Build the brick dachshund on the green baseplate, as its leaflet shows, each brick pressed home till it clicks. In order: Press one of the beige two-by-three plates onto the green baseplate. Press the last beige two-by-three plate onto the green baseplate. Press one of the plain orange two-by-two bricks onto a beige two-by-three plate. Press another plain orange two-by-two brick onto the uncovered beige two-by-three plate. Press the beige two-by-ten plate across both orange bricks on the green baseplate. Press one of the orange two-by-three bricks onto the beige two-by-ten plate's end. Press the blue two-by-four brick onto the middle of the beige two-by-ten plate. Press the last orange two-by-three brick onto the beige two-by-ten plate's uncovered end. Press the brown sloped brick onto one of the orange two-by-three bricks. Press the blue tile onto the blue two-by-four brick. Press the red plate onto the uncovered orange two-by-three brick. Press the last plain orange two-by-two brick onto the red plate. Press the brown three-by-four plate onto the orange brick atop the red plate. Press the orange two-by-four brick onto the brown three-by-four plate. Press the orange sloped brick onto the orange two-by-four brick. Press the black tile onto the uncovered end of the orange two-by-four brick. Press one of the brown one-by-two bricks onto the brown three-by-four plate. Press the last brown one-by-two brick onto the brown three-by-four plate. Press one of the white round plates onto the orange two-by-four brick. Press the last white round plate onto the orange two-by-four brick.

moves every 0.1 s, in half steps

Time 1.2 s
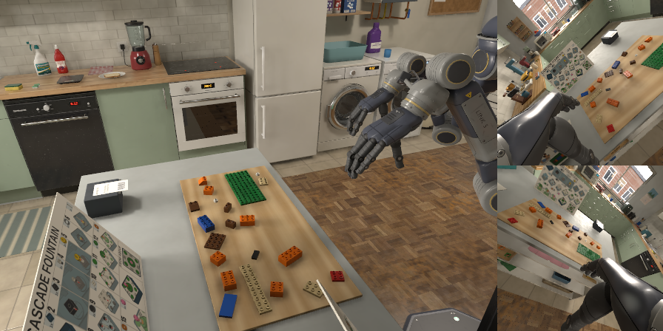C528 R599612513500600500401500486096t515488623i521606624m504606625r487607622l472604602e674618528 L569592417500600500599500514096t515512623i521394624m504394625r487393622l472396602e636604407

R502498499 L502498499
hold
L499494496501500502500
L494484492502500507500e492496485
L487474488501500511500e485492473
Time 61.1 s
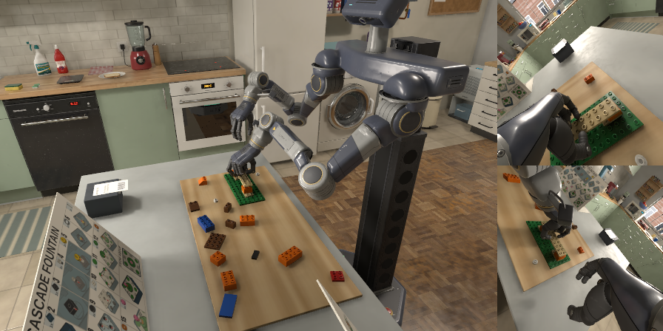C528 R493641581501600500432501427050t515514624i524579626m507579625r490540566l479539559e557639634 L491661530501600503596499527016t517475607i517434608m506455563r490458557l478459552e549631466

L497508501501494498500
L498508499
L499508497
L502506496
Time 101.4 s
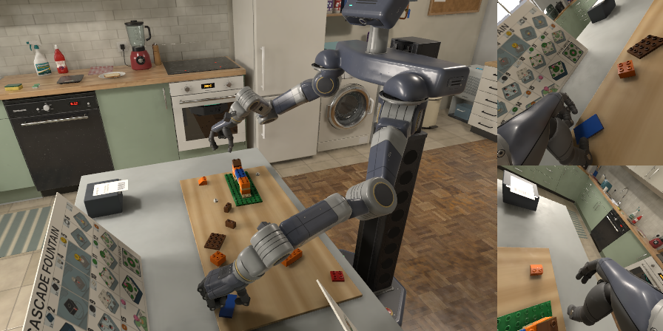C528 R471643556500600500415500552050t515514624i524579626m507579625r490541564l478539559e518627609 L482668391500600500599500483031t516485607i516422608m506456574r490460566l479461559e573618424

R456490540502570501500e442358521
R454490541500574500500r500499501e454376497
R456490538500572500500r500499501e467402481
R460490533500562500500l501500500e475422471
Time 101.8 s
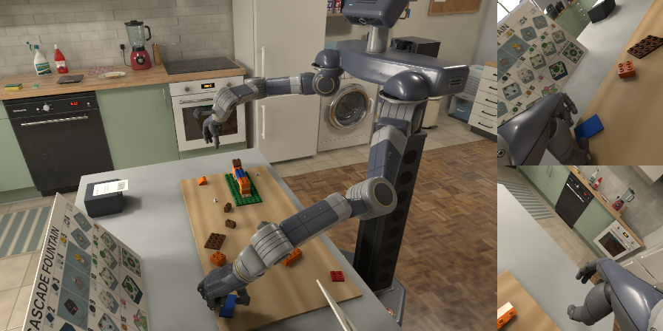C528 R461641565501600501453499588050t515514624i524579626m507579625r490540566l478539559e508600610 L482668391500600500599500483031t516485607i516422608m506456574r490460566l479461559e573618424

R467494528500552500500e484450474
R475498521500540500500e489470474
R485502515500526500500e492484480
R493504510500514500500e497494489
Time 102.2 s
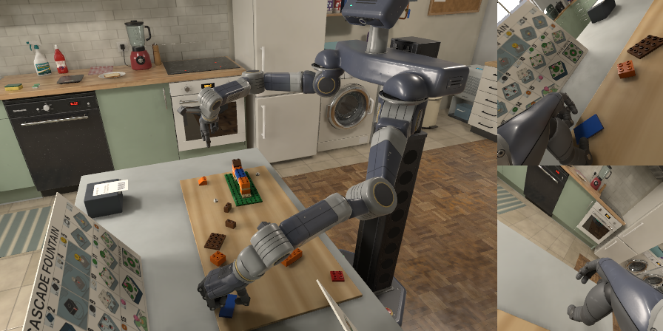C528 R455641569501600501478499598050t515514624i524579626m507579625r490540566l479539559e505592606 L482668391500600500599500483031t516485607i516422608m506456574r490460566l479461559e573618424

R498502504e497500492
hold
R502500501499500502500
hold
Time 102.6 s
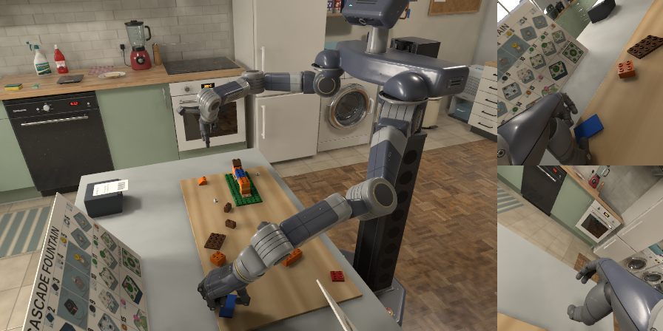C528 R455641569501600501480500598050t515514624i524579626m507579625r490540566l479539559e505592605 L482668391500600500599500483031t516485607i516422608m506456574r490460566l479461559e573618424

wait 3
R502500501 L502498501
hold
L502498501
R504500502
hold
Lt501497499i501503500
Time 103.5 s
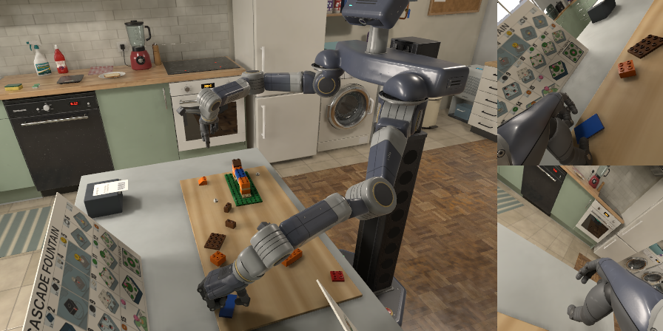C528 R455642569501600501479500598050t515514624i524579626m507579625r490540566l479539559e505592605 L482668390500600500599500483030t516485607i516422608m506456574r490460566l479461559e572618424

L506502505t501495499i501505500
L511508506
L512514504500502500500t500496500i500505500
L507514504t500497500i500505500e499500502
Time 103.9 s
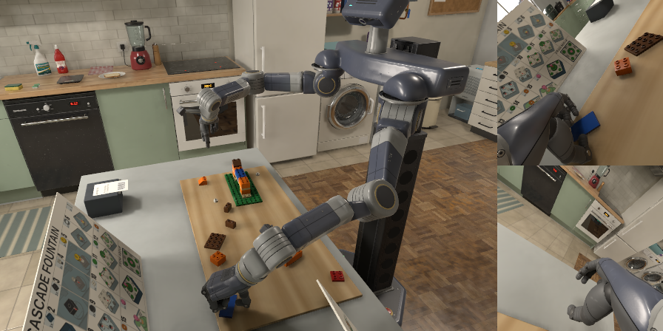C528 R455642569501600501479500598050t515514624i524579626m507579625r490540566l479539559e505592605 L483670391500600500598500482022t516479606i517428608m506456574r490460566l479461559e574620424

L503512504i500505500e498498504
L502510501t501498500i501505500e498496504
L501506503i501505500e495498504
Lt501497500i501505500
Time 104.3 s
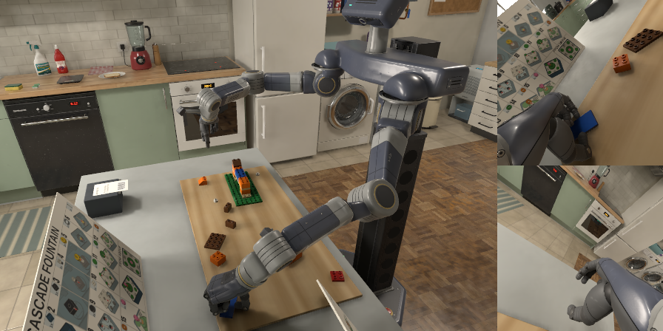C528 R455642569501600501479500598050t515514624i524579626m507579625r490540566l479539559e505592605 L483672391500600500598500482017t517477606i518434608m506456574r490460566l479461559e574619424

Li500505500
Lt500497499i500503499r500500499
Lt500493498i501506497m500500497r500500497l500499498
Lt500490496i502510494l501500497
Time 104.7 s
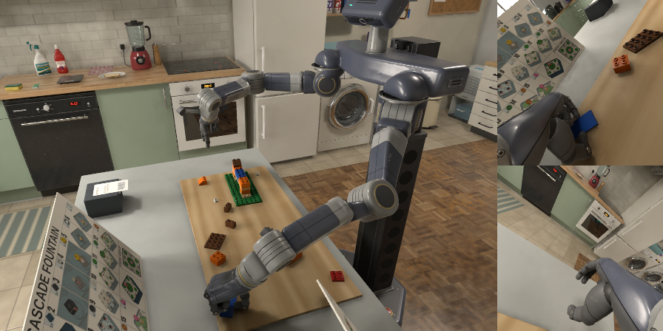C528 R455642569501600501479500598050t515514624i524579626m507579625r490540566l479539559e505592605 L483672391500600500598500482016t517476607i517434608m506456572r490460564l479461558e574620424

Lm500500497r500500497l501500497
Lm500500497r500500497l501500497
L502494501m500500497r500500497
L502490501m500500497r500500497l500500498
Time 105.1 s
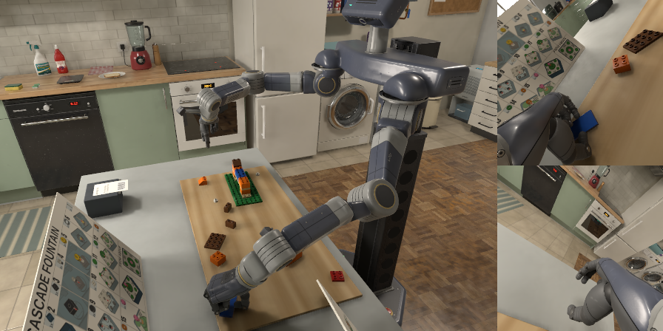C528 R455642569501600501479500598050t515514624i524579626m507579625r490540566l479539559e505592605 L483672391500600500598500482016t517476607i517434608m506456568r490460561l479461555e574619424

L502484501m500500497r500499497l500500498
L504478502
Lm500500497r500499498l500499498
L503492504
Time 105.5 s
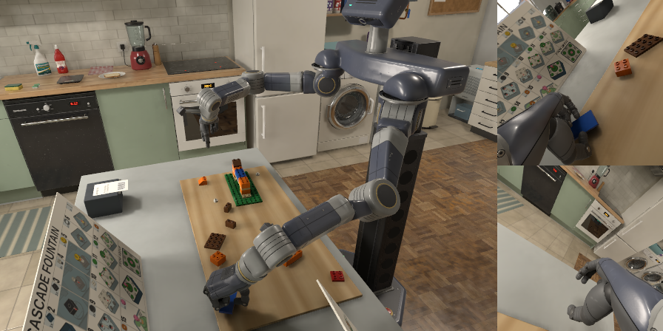C528 R455642569501600501479500598050t515514624i524579626m507579625r490540566l479539559e505592605 L483669391500600500598500482016t517476607i517434608m506456566r490459558l479460553e574619423

hold
Li502510495m500499498r499499499l500499499
L503498504
L503494520500498500500
L504488540500496500500r500499499l500499499
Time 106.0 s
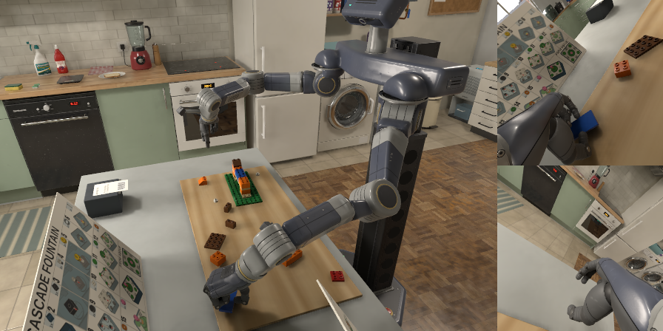C528 R455642569501600501479500598050t515514624i524579626m507579625r490540566l479539559e505592605 L483669391500600500598500482016t517476607i518434608m506455563r490459557l478459552e576620423

L504484565500494500500
L507484587500494500500
L506484605500492500500e530532507
L506484614501490498500
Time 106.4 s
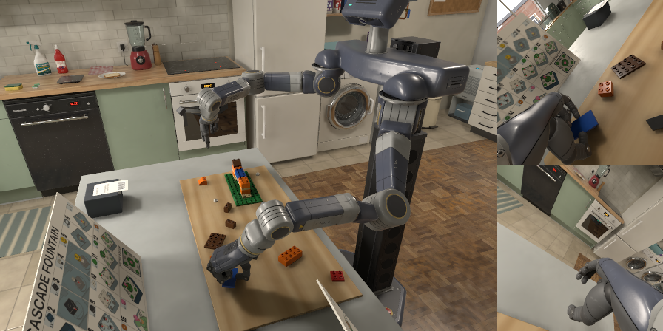C528 R455642569501600501479500598050t515514624i524579626m507579625r490540566l479539559e505592605 L484665410500600500599500488016t517475607i518434608m506455563r490458556l478458551e583627424

L506484618503490499500
L505484620503490499500
L505482620503490499500e493518517
L508482619503490499500e487514516
